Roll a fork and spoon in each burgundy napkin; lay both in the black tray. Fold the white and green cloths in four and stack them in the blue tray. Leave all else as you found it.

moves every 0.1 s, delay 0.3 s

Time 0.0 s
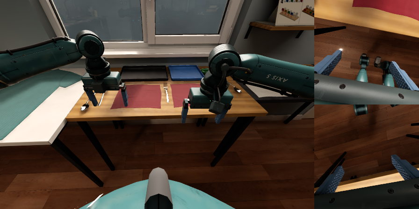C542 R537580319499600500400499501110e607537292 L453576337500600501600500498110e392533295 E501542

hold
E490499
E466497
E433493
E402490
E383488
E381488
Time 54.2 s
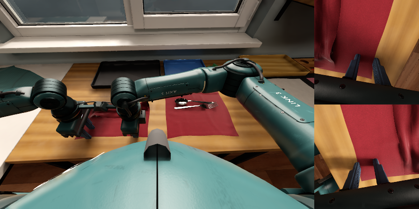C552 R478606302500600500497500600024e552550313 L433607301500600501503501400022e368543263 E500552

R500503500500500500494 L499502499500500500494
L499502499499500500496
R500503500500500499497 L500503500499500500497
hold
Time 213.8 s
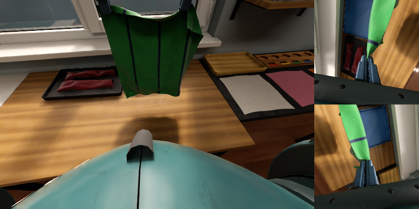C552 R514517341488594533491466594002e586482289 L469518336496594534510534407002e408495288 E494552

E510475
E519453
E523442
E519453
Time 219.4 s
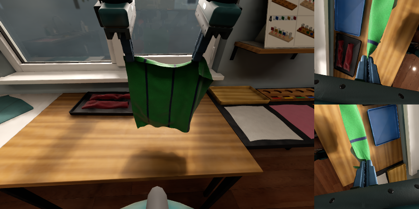C537 R526522335492594534501466594002e591487276 L480523335500594534500534406002e414500294 E500537

hold
hold
hold
hold
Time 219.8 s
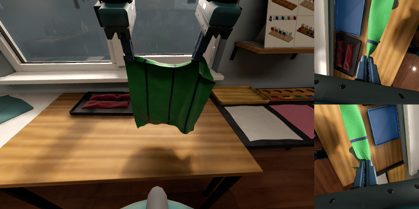C537 R526522335492594534501466594002e591487276 L480523335500594534500534406002e414500294 E500537

hold
hold
hold
hold
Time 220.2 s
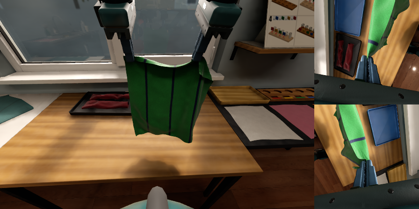C537 R526522335492594534501466594002e591487276 L480523335500594534500534406002e414500294 E500537

hold
hold
hold
hold
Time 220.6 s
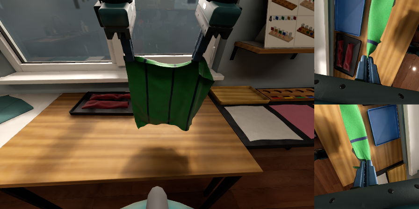C537 R526522335492594534501466594002e591487276 L480523335500594534500534406002e414500294 E500537

hold
hold
hold
hold
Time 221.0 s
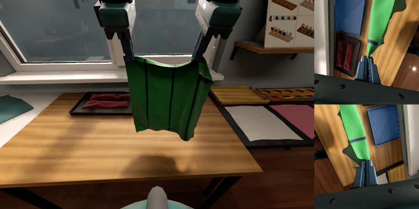C537 R526522335492594534501466594002e591487276 L480523335500594534500534406002e414500294 E500537

hold
hold
hold
hold
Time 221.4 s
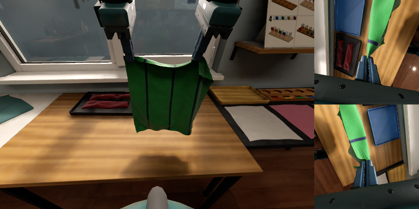C537 R526522335492594534501466594002e591487276 L480523335500594534500534406002e414500294 E500537

hold
hold
hold
R499500496499500500500 L499500497499500500500
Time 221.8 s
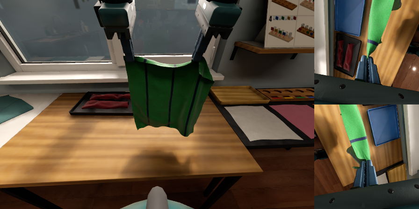C537 R526522335492594534501466594002e591487276 L480523335500594534500534406002e414500294 E500537

R498501492498500500500 L497500493498500500500e496495495
R497501489497500500500 L496501488497500500500e494491491
R496501486496500500500 L495501485496500500500e493493492
R495501482495500500500 L494501482495500500500e492494491
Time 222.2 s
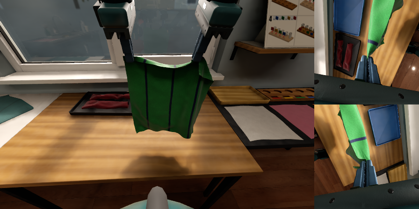C537 R525523334492594532500468595002e591487276 L480523334500595533500533405002e413499293 E500537

R494501479494500500500 L492501479494500500500e491493489
R492502475492500500500 L491501475492500500500e490495490
R492502472491500500500 L490501472491500500500e489497491
R491502470491501500500 L489502470491500500500e488494487
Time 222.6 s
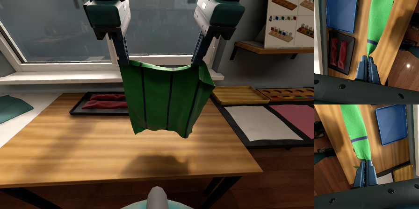C537 R523523326491596525500475597002e591486275 L477524326500597526500526403002e410496289 E500537

R491502469491500500500 L489502469491500501500e488494486
R491502469491500500500 L489501468491500500500e489498490
R492502469491500500500 L490501469491500500500e488502492
R493504470492500500500 L491503470491501500500e489502493
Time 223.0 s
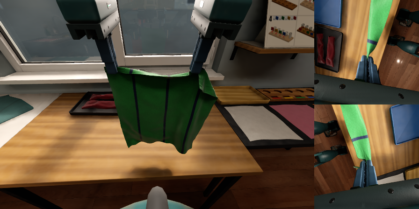C537 R519524313491599512500488599002e590484275 L472524313500599513500513401002e405494284 E500537

R494507470494500500500 L492505470493500500500
R497510472 L495509471496500500500
R499514474 L498513473
R500518479499500501500 L500517478
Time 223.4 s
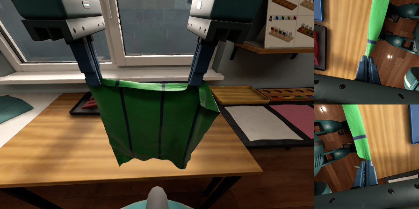C537 R516526299492600501500499600002e590483273 L468526299500600501500501400002e399495280 E500537

R500521486e505502497 L500520483
R500525494 L500524491
R500527500 L499527499
R501525509 L500526508e497508505
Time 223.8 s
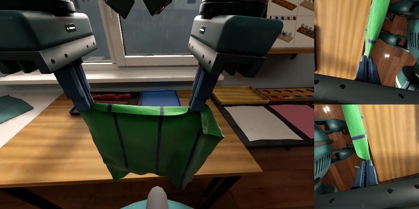C537 R515534290491600500500500600002e593484271 L468533289500600500499500400002e395496278 E500537

R501521517 L500522516
R500517522 L500518522
R500516526 L500516525
R500515527 L500516526
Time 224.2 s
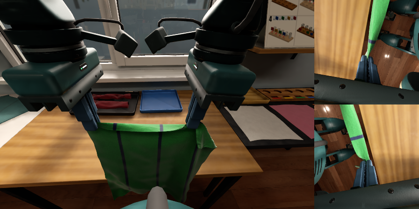C537 R516545294491600500500500600002e593487275 L468544292500600500499500400002e394500281 E500537

R500515526e494506511 L500516527
R500515526 L500515527
R500515526 L500515526e505506508
R500515525 L501515526
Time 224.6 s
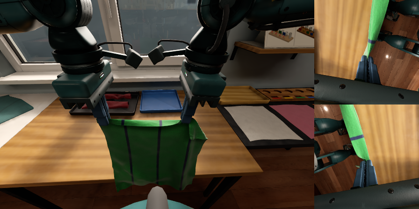C537 R515552305491600500500500600002e591491281 L468551304500600500500500400002e395505285 E500537

R500514524 L501514525
R500513522 L500513522
R500512519 L500511519
R500509516 L500509516
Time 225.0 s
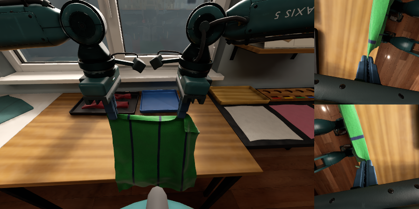C537 R515558316491600500500500600002e589495287 L468558315500600500499500400002e397509289 E500537

R500507513 L500508513
R500506509 L500506510
R500504507 L500504507
R500502504 L500502504
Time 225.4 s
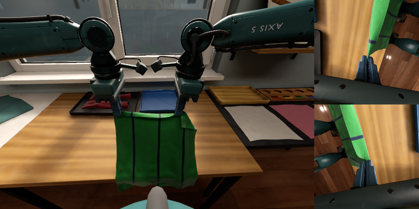C537 R516562324491600500500500600002e587498290 L468562323500600500499500400002e399512292 E500537

hold
hold
hold
E500505
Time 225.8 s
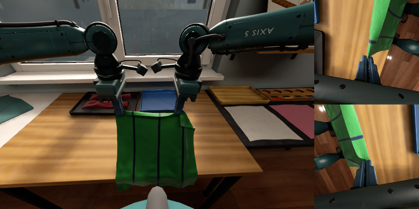C537 R515564326491600500500500600002e586499291 L468564325500600500500500400002e400512293 E500537

E500523
E500546
E500558
E500549
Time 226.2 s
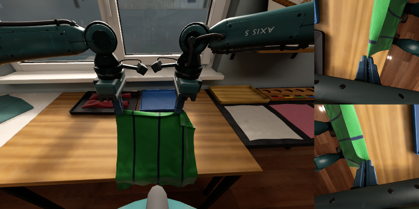C539 R515563326491600500500500600002e586498291 L468563325500600500500500400002e400512293 E500539

hold
hold
hold
hold
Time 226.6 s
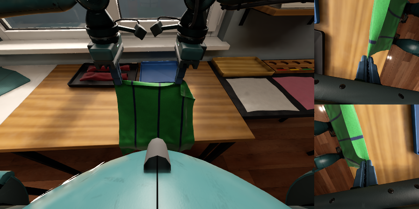C551 R515559329491600500500500600002e586494294 L468559327500600500500500400002e399508295 E500551

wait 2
R500501500
R500503503 L500502503
R500506506 L500506506
R500509510e495502504 L500510510
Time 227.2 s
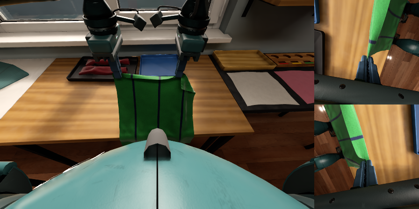C552 R515558329491600500500500600002e586494295 L468559328500600500500500400002e399507296 E500552

R500512513 L500513513
R500516516 L500516517e506505506
R500520519 L500519520e507506507
R500520521 L500520521
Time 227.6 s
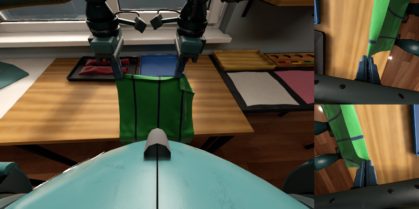C552 R515562332491600500500500600002e584495297 L468562331500600500500500400002e401509297 E500552

R500520521 L501520521
R500520521 L500520521
R500521521 L500520521
R500521521 L500520521
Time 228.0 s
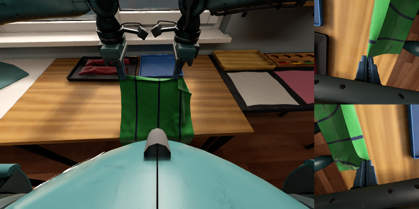C552 R515571342491600500500500600002e581501301 L468571341500600500500500400002e404513301 E500552

R500520521 L500520521
R500520521 L501520521
R500520521 L501520521
R500520521 L500521521e512510507
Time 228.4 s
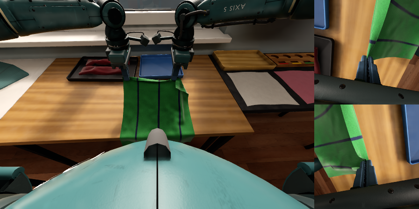C552 R515579350491600500500500600002e577508306 L468579349500600500500500400002e408519305 E500552

R500520521 L500521521e513510507
R500520521 L500519521e514511507
R500520521 L500519522
R500519521 L500519522
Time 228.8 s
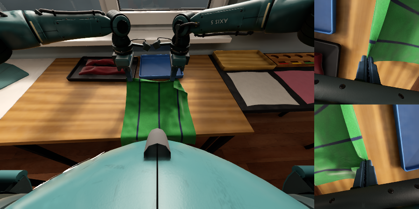C552 R515588360491600500500500600002e572516310 L468588358500600500500500400002e414524308 E500552

R500518521 L500519521
R499516518 L500516518
R499513515 L500513515
R500510511 L501509512
